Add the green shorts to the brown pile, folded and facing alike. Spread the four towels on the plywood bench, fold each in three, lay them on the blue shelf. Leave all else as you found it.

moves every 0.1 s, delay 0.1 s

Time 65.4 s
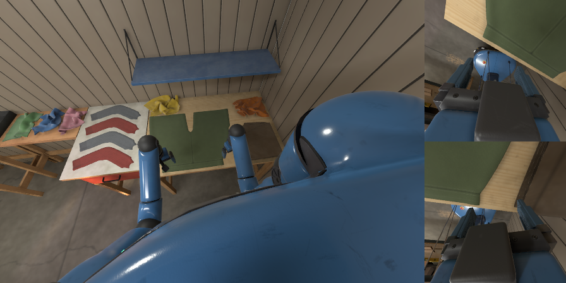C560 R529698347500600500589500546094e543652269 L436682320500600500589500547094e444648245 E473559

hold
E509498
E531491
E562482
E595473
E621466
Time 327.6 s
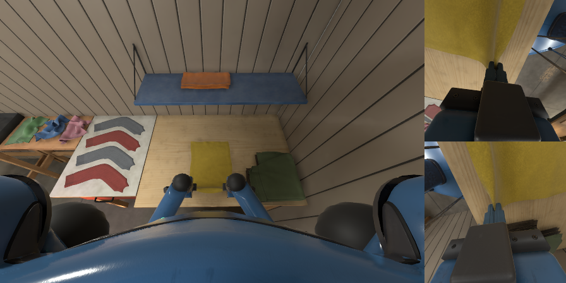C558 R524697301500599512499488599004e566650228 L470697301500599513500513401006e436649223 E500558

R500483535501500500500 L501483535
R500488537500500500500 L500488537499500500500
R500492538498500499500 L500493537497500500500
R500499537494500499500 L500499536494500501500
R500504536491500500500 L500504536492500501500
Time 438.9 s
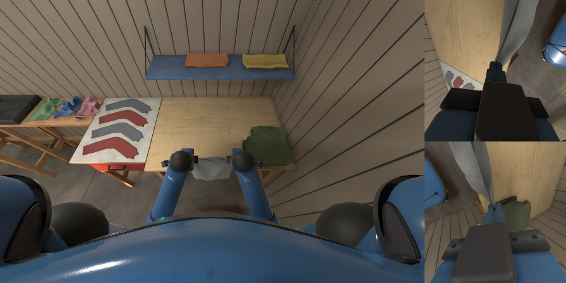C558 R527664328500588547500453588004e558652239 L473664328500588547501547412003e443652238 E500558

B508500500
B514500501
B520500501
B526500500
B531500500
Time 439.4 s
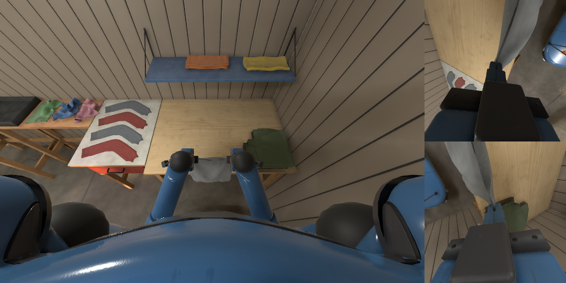C558 R527664329500588547500453588004e558652240 L473664328500588547501547412003e443652239 E500558

B534500500
B537500500
B539500501
B539499501
B539499500
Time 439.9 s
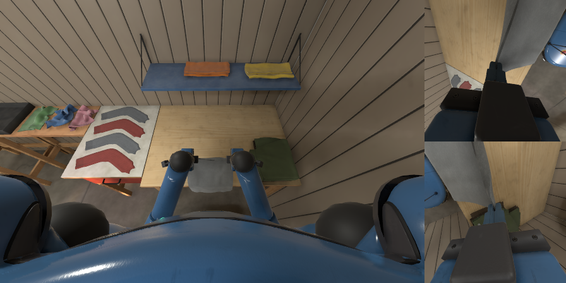C558 R527664328500588547500453588004e558652239 L473664328500588547501547412003e443652238 E500558

B538500500
B536500501
B533500501
B529500500
B524500500
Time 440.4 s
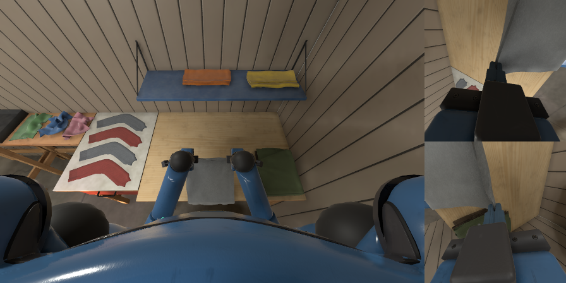C558 R527664328500588547500453588004e558652238 L473664328500588547501547412003e443652238 E500558

B518500500
B512500500
hold
hold
hold
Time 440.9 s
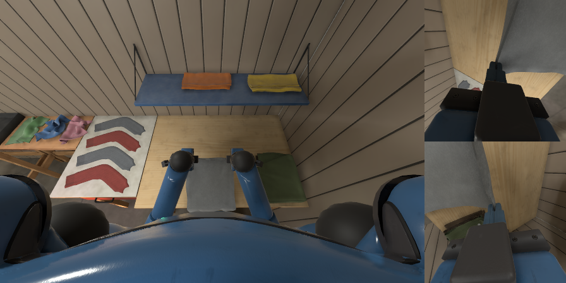C558 R527664328500588547500453588004e558652239 L473664328500588547501547412003e443652238 E500558

hold
hold
hold
hold
hold
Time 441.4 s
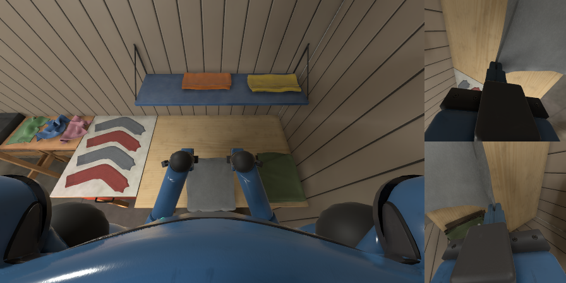C558 R527664328500588547500453588004e558652239 L473664328500588547501547412003e443652238 E500558

hold
hold
hold
R500503506499500500500 L500503506499500500500
R500507512498500500500 L500507512498500500500
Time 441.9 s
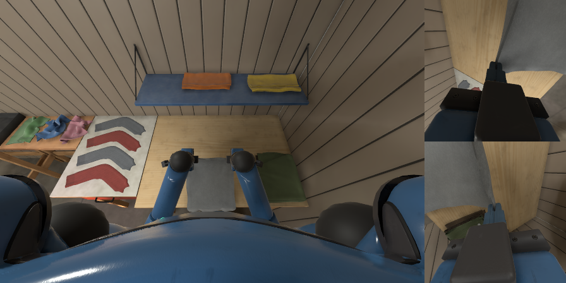C558 R527664329500589546500454589004e557652240 L473664329500589546500546411003e444652240 E500558

R500510518497500500500 L500511518497500500500
R500513522496499500500 L500513522496500500500
R500514524496499500500 L500514524496499500500
R500514524496500500500 L500514524496499500500
R500515523496500500500 L500514524496500500500
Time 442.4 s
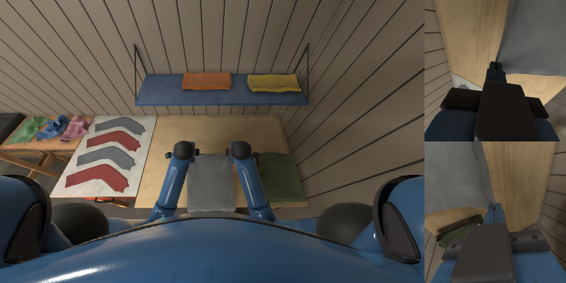C558 R527672341500592540500460592004e553652250 L473672341499592540501540408003e448652250 E500558

R500515523496500500500 L500515523496500499500
R500515523495500500500 L499516522495500500500
R500516523495499500500 L500516522495500500500
R500517522495499500500 L500516522495500500500
R500517521495500500500 L500517522495500500500
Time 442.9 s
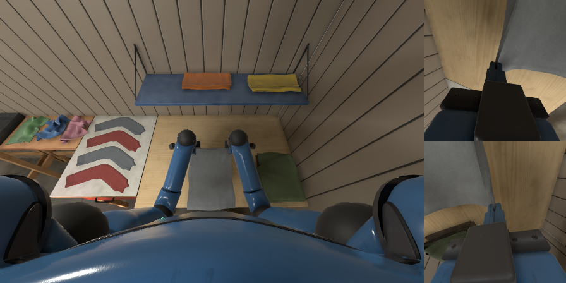C558 R527682355500595530499470595004e549651263 L473682355500595530500530405003e452650263 E500558

R501517520495500500500 L500518521495500500500
R500518520494500500500 L500518520495500500500
R500519520494500500500 L500518519495500500500
R500519520494500500500 L500519520494500500500
R500520519494500500500 L500520519494500500500
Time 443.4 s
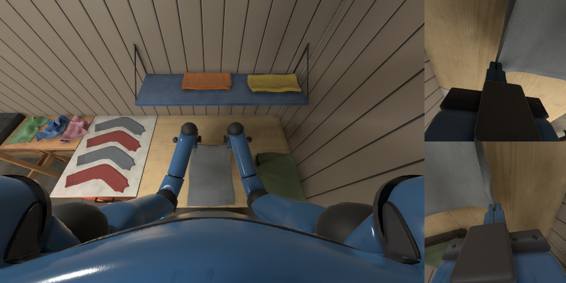C558 R527692365500598521499479598004e547647277 L473692365500598521500521402003e454647276 E500558

R500520518494500500500 L500520519494500500500
R500520517493500500500 L500520518493500500500
R500521517493500500500 L500520516493500500500
R500522516492500500500 L500522515492500500500
R500522514492500500500 L500522514492500499500
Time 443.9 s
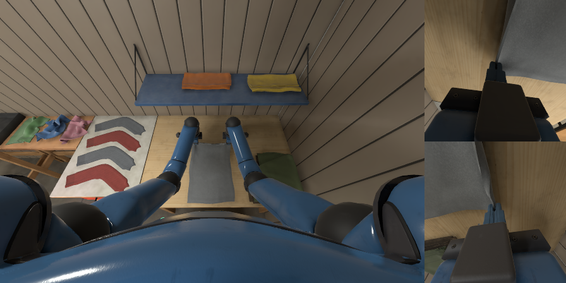C558 R527705376500600505499495600004e544638293 L473705376500600506500506400003e457638293 E500558

R500518509494500500500 L500518510494500500500
R500513505496500500500 L500513505496500500500
R500506501 L500506501498500500500
R500501499499500500500 L500501500
hold
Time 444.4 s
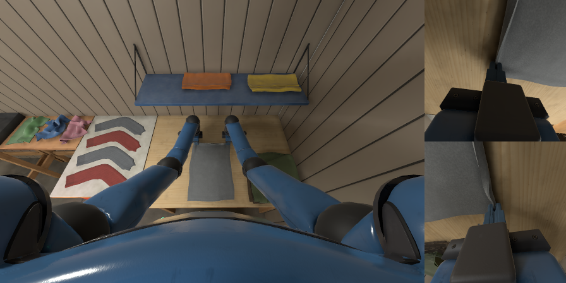C558 R527710378500600500499500600004e543632302 L473710378500600500500500400003e458632301 E500558

R500499500
L500500500499500500500
R500500500500500500510 L500500500499500500510
R500500500500500500506 L500499500500500500507
R500500500499500500516 L500499499500500500517
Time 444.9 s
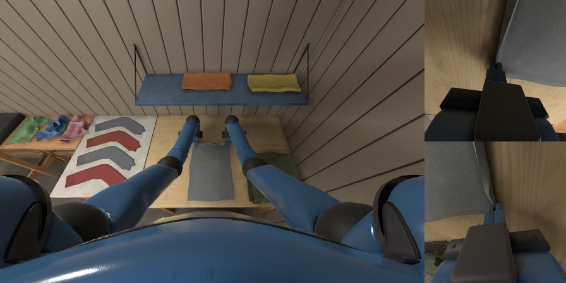C558 R527710378500600500499500600004e543632302 L473710378500600500500500400003e458632302 E500558

L500500499
R501499500500501500519 L500500500500500500517
L500500500
hold
hold
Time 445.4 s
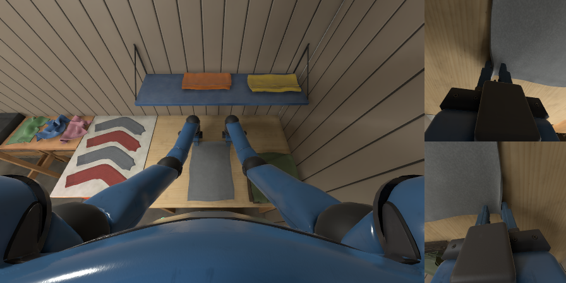C558 R527710378500600500500500600030e543632302 L473710378500600500500500400030e458632302 E500558

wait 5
R499499499
hold
hold
hold
R500502504503500500500 L500501504503500500500
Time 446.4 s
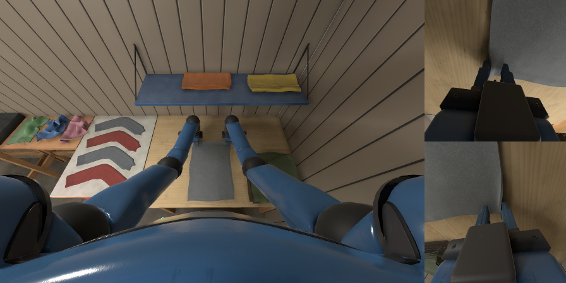C558 R527710378500600500500500600030e543632302 L473710378500600500500500400030e458632302 E500558

R501504510506499500500 L500503510506500500500
R501504517509499500500 L499503517508500500500
R500501523510500500500 L499501523510500500500
R500497525510500500500 L500497525510500500500
R500492522509500500500 L500492522509500500500
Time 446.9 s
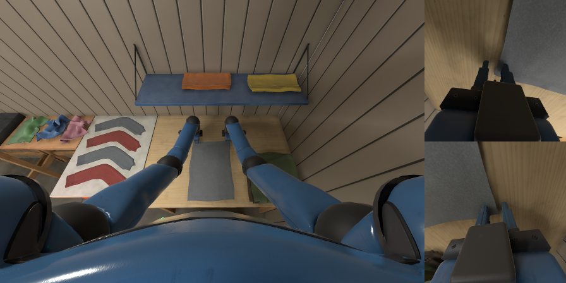C558 R527711388500599515499485599030e542631304 L473711388500599515500515401030e458631303 E500558

R500486511507500500500 L500486511507500500500
R500481500505500500500 L500481499505500500500
R500483487 L500482488
R500485480500500500503 L500485481
R500488478 L500489477499500500500
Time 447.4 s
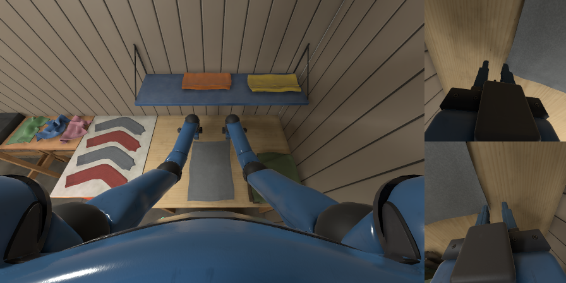C558 R527702387500597523499477597030e544637296 L473702387500597523500523403030e457637295 E500558

R500491479499500500500 L500491478498500500500
R500493482498500500500 L500493483
R500495488 L500495488
R500498494 L500498493499500500500
hold
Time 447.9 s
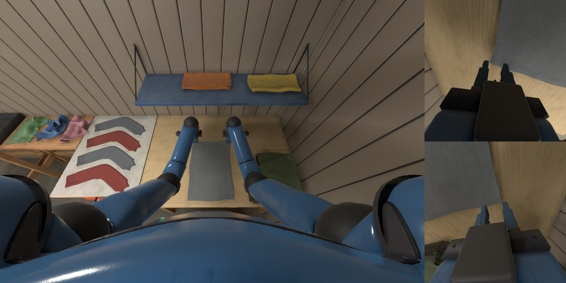C558 R527699378500598521499479598033e545641288 L473699378500598521500521402030e456641288 E500558

R499499500
hold
hold
L500499500
R500500494 L500499495499500500503
R500500485499500500500 L499499485
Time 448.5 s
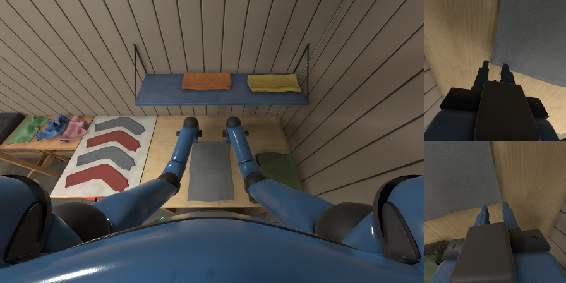C558 R527699378500598521499479598033e545642287 L473699378500598520500520402030e456641287 E500558

R500500473498500500500 L498500473499500500500
R499499461497500500500 L498500461498500500500
R498499455497500500500 L497499454497500500500
R498499454497500500500 L497499453497500500500
R499500453497500500500 L497500454496500500500
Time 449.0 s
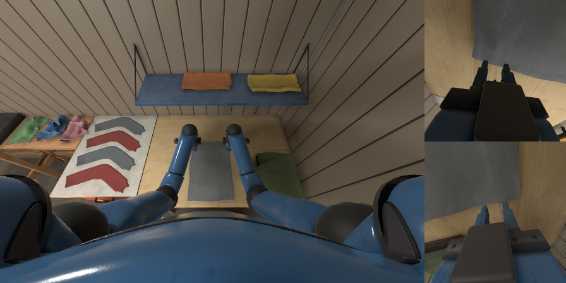C558 R526699360500599517499483599033e547649271 L472698359500599517500517401033e453649270 E500558

R499500454497500500500 L498500454496500500500
R499501455496500500500 L498501455497500500500
R499501454 L498501454497500500500
R499501454497500500500 L498501454497500500500
R499502454 L498502454
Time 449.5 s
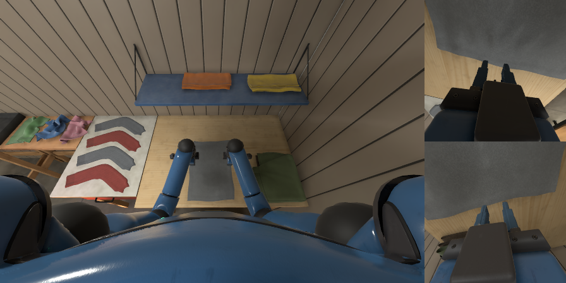C558 R526699332500599511499489599033e553652250 L470699331500599511501511401033e448652249 E500558

R499502454498500500500 L499502454498500500500
R500503454498500500500 L500503454498500500500
R500504455498500500500 L500504455498500500500
R500504455498500500500 L500504455498500500500
R500506456498500500500 L500506455498500500500
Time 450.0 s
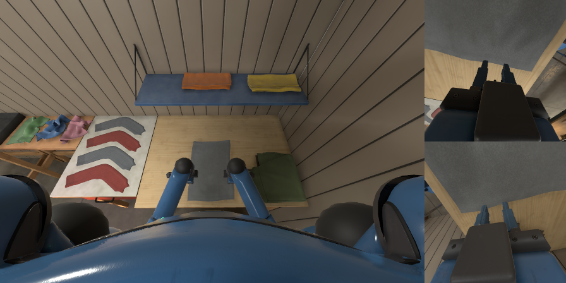C558 R526700309500600509499491600033e562651231 L470700308500600509501509400033e439650228 E500558

R500509457 L500509456
R500512465499500500500 L499513464
R500516478 L499515476
R500513490 L500513487
R500506497
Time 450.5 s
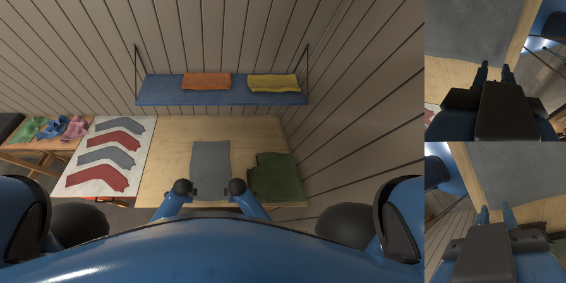C558 R526707291501600507499493600033e572647222 L470706290500600507501507400033e429646217 E500558

L500501500
hold
hold
R500502500 L500502500
R500505500 L500505500499500500500
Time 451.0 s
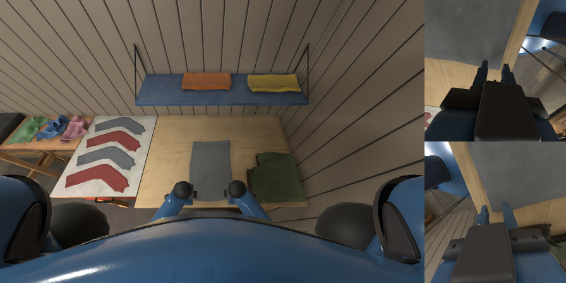C558 R526707290500600507499493600033e572647221 L470707289500600507501507400033e429646216 E500558

R500508499 L500508500
R500509499 L500510500
R500508499 L500508500
R499505499500500501500 L500505500
R500503499 L500503500
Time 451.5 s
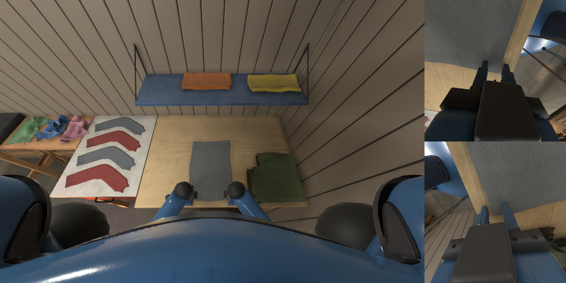C558 R526712290500600507499493600033e572647221 L470712289500600506501506400033e430646217 E500558

hold
hold
hold
hold
R500501500 L500501500
hold
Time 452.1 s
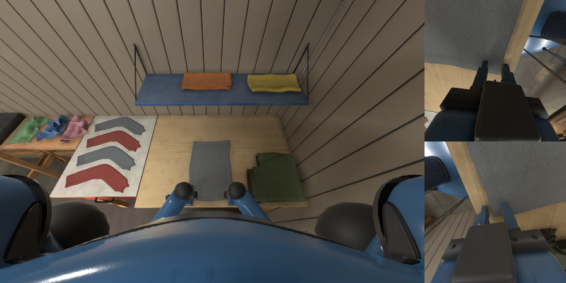C558 R526712290500600507499493600033e572647221 L470712289500600506501506400033e430646217 E500558

R499501500 L500501500
L500501500
R500501500 L500501500
R500501501500500500496 L500501500500500500495
R500501502 L500501501
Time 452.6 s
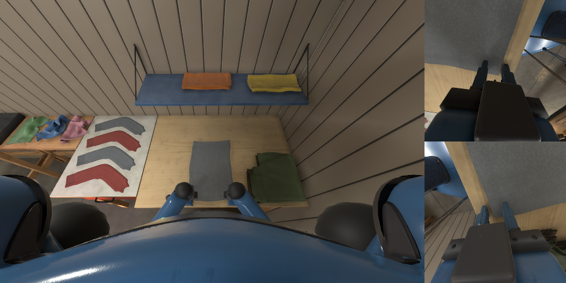C558 R526713290500600507499493600033e572647221 L470713289500600506501506400033e430646217 E500558

R500501503500500500490 L500501503500500500490
L500501503
R501500503500500500485 L500502502500500500494
R501501503 L500502503
R500502502499500500494 L500501503500500500494
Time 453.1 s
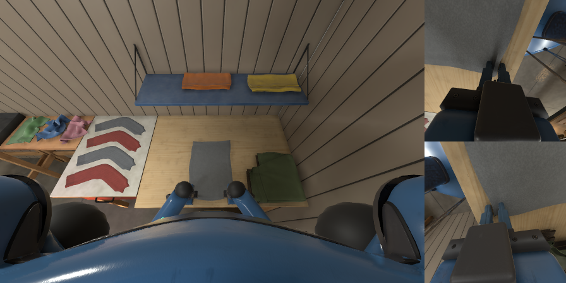C558 R526713292499600507499493600017e571647222 L470713291500600507501507400017e431646218 E500558

R500501503 L500502503
R500502503500500500496 L500502502499500500497
R500502503 L500502503
R500502503500500500495 L500502503500500500495
R500502504 L500503503500500500500
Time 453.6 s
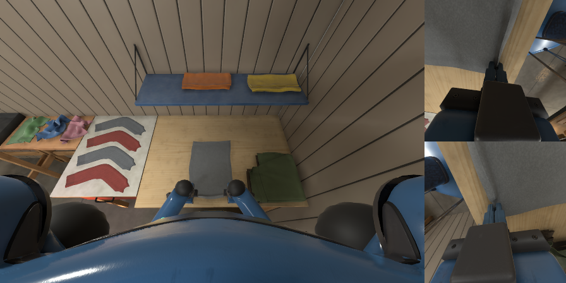C558 R526713293499600507499493600003e570648223 L470713292500600507501507400005e432647219 E500558

L500503503
R500502502
hold
L499502501
hold
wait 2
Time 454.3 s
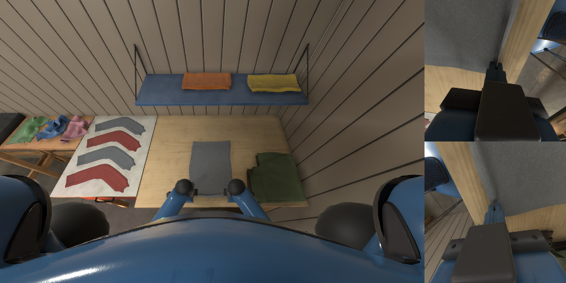C558 R526713293499600507499493600003e570648223 L470713293500600506500506400005e432647219 E500558

R499495503501500499500 L499494503501500500500
R499486505502500499500 L499485505502500500500
R498475509502500499500 L499475509503500501500
R498468513503501500500 L499469514504500501500
R499469519504501500500 L500469520504499500500
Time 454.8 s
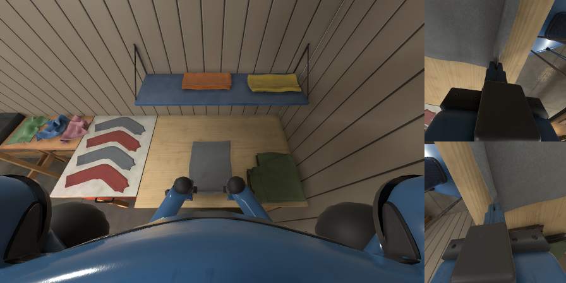C558 R525701298500599511500489599003e569648224 L470701298500599511500511401005e433647219 E500558

R500473526503500500500 L500473525503499500500
R500478531502500499500 L500478531502500500500
R500483534501500499500 L500483535
R500489536499500500500 L500489536499500501500
R500494536497500500500 L500494536497500501500
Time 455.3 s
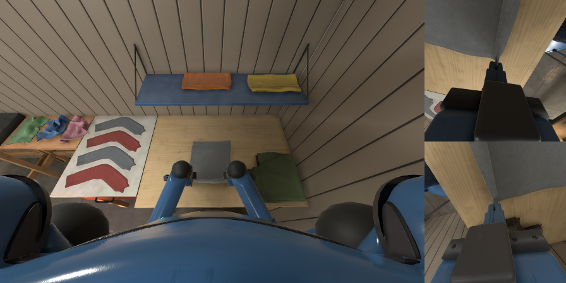C558 R525692314500599512500488599003e559652237 L470692313500599512501512401005e442651233 E500558

R500500535494500500500 L500500536494500500500
R500505534490500500500 L500505534491500500500
R500509531487500500500 L500509531487500500500
R500513528486500500500 L500513528485500500500
R499515522485500500500 L500515522485500500500
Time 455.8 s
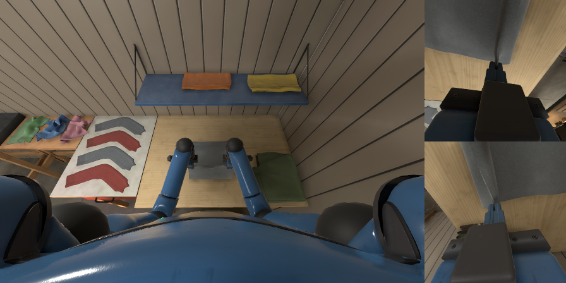C558 R525696332500600492500508600003e549651261 L470696331500600492500492400004e450651260 E500558

R500515517484500500500 L500515517485500500500
R500515512484500500500 L500515512484500500500
R500515509485500500500 L500515509484500500500
R500515507485500500500 L500516507485500500500
R500515506485500500500 L500515506485500500500
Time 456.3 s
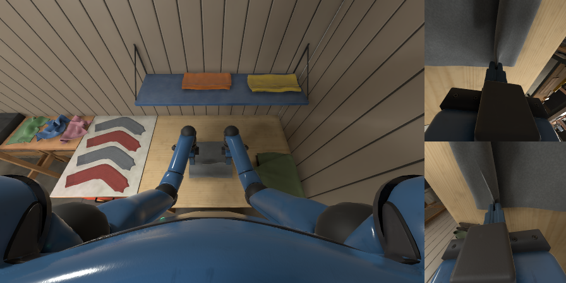C558 R525705339501593463500537593003e545644283 L470705338500593463500463407004e454644282 E500558

R500512505488500500500 L500512505488500500500
R500508503491500500500 L500508503491500500500
hold
R500500499499500500500 L500500499
hold
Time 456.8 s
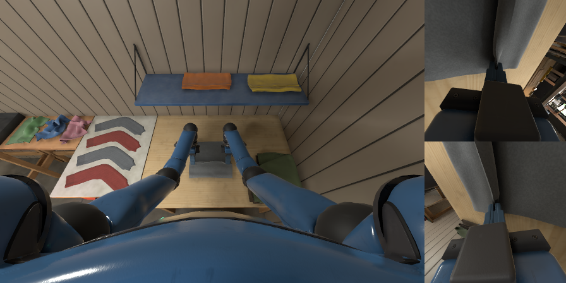C558 R525708340501587450500550587003e543638294 L470709340500587450500450413004e455639292 E500558

hold
L500500500499500500500
hold
hold
R500501500
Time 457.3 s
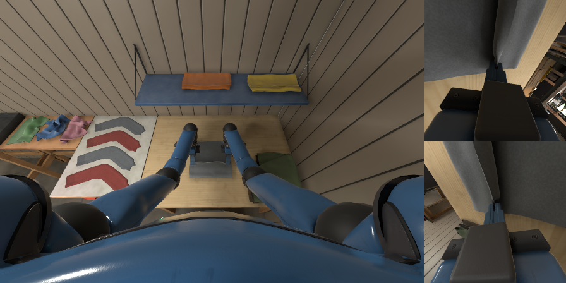C558 R525709340501587450500550587003e543638294 L470709340500587450500450413004e455639292 E500558

hold
hold
R500499500
hold
hold
R500499500500500500510 L500499499500500500510
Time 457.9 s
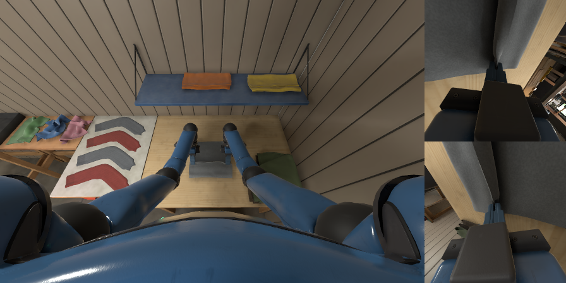C558 R525709340501587450500550587003e543637294 L470709340500587450500450413004e455639293 E500558

R500499499500500500517 L500499499500500500516
R501499499
R501499499499500500518 L500499500500499500521
R500498500
L500499500
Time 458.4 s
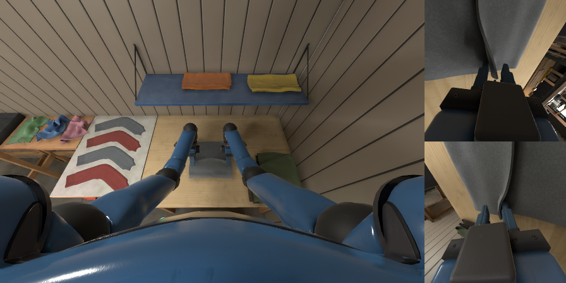C558 R525708340501586449500551586030e543637294 L470708340500587450501450413031e455639292 E500558

R500499500
hold
hold
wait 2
R500501501504500500500 L501501500503500500500
R500502501508500500500 L501502501507501500500
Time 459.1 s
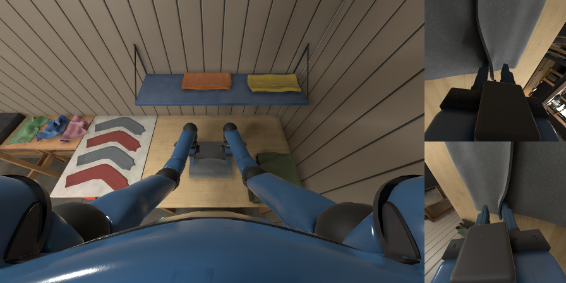C558 R525708340501587452500548587030e543638293 L470708340500588452501452412031e455639291 E500558

R500503501512500500500 L500503502511501500500
R500504502515500500500 L500504503515500500500
R500504504516500500500 L500504503516500500500
R499504506516499500500 L500503505516500500500
R499503509516499500500 L500503509516500500500
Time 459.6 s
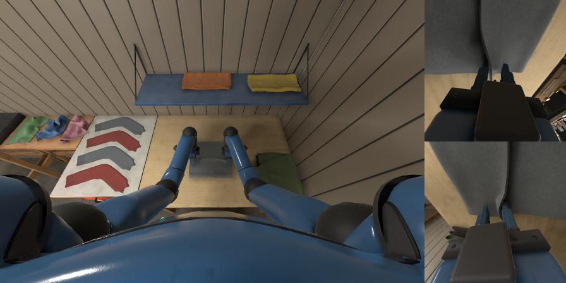C558 R525710342500597474500526597030e545646279 L470710342500596474500474404031e453646278 E500558

R500502512516500500500 L500503513515500500500
R501502519513500500500 L500502519513500500500
R500501525510500501500 L500501525510500500500
R500497528507500500500 L500498527507500500500
R500494527505500500503 L500494526505500500503
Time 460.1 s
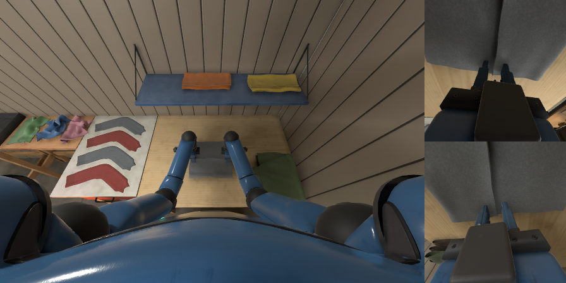C558 R525711354500600499499501600030e546646277 L470711353500600498500498400031e453647276 E500558

R500490524504500500500 L500489524504500500500
R501487522503500500500 L501487522503500500500
R501487522502500500500 L502488522502500500500
R502490523501500500500 L502489523
R502492525501500500500 L502491524501500500500
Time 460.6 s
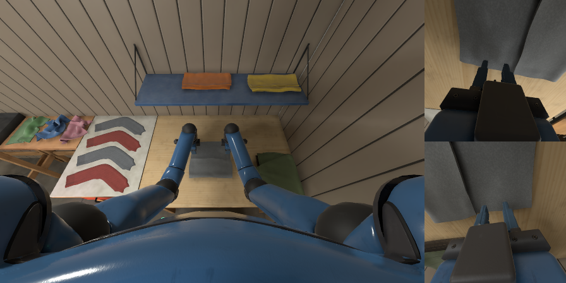C558 R525705365500600503499497600033e544642287 L470705365500600503500503400034e455642286 E500558

R502493525501500500500 L502493524
R502493525501500500500 L503493524501500500500
R502493524 L503493522
R502493519501500500500 L502494518501500500500
R501495513 L501495513
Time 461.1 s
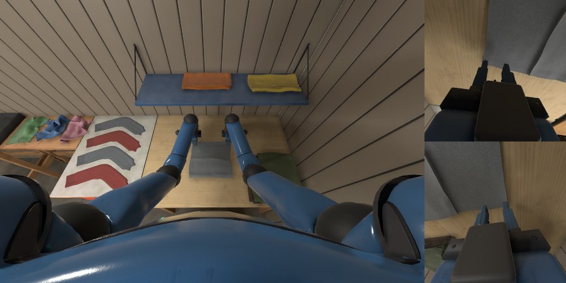C558 R526702379500600505499495600033e543634299 L472702377500600504500504400034e457635297 E500558

R501498507 L501497506
hold
L500500500
hold
hold
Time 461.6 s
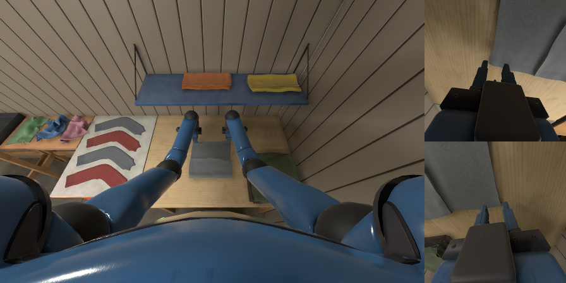C558 R526701382500600505499495600033e543633301 L472701380500600505500505400034e457634299 E500558

hold
R500502500 L500502500
R500508500e500509499 L500508500e500509499
R500515500e500518499 L500515499e500518499
R500517499e500520499 L500518499e500520499
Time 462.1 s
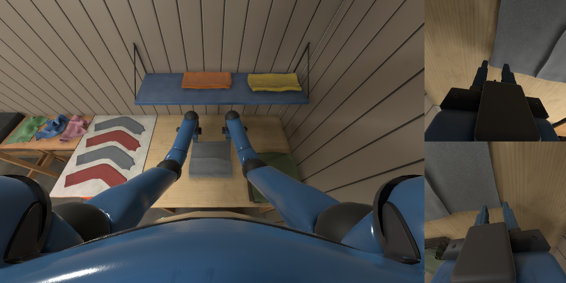C558 R526701381500600505499495600033e543633301 L472701380500600505500505400034e457634299 E500558

R500513500e500515499 L500513501e500514500
L500506500
hold
L500499499
hold
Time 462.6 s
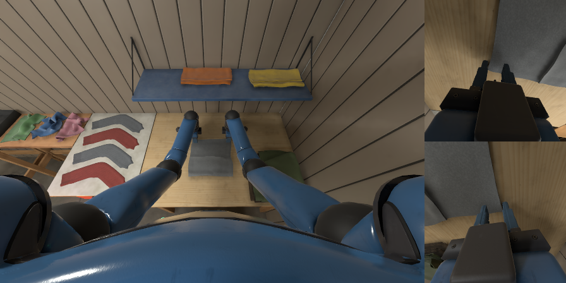C558 R526701381500600505499495600033e543633300 L472701380500600505500505400034e457634299 E500558

hold
R500502501498501500500 L500502501498500500500
R500504502496501500500 L500504502496500500500
R500506503494500500500 L500506504495500500500
R500508502494500500500 L501507503494500500500
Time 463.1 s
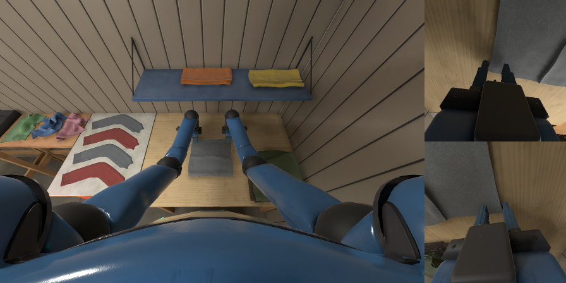C558 R526703382500600500500500600033e542629305 L472703381500600500500500400034e457630304 E500558

R500506501495500500500 L501506501495500500500
R500504500 L500504500
hold
L500500499
R500500499
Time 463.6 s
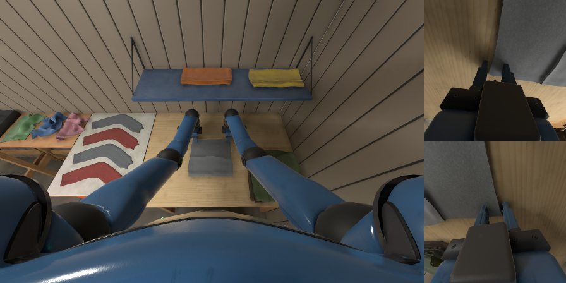C558 R526705382500600495500505600033e542625310 L472705381500600495500495400034e458627308 E500558

hold
hold
R500501500 L500501500
R500502500 L500502499
R500502500 L500503499
